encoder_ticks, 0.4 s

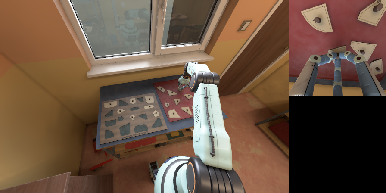R joints 25 66 46 4 60 -93, 613 -300 54, 4 -1 -100, 40 92 0, 7, tips 0 -11 146, 10 6 146, -9 6 146. Torso joints 289. Base. Head -13 52. Camera 45 193 754, 61 -14 -78, -22 -98 0
2337,2797,2570,2092,2725,985,7,0,-11,146,10,6,146,-9,6,146,289,0,0,2048,1903,2635

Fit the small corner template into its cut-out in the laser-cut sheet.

2250,2684,2775,2088,2633,884,0,0,0,140,-4,-3,137,5,-3,137,289,0,0,2048,1903,2633
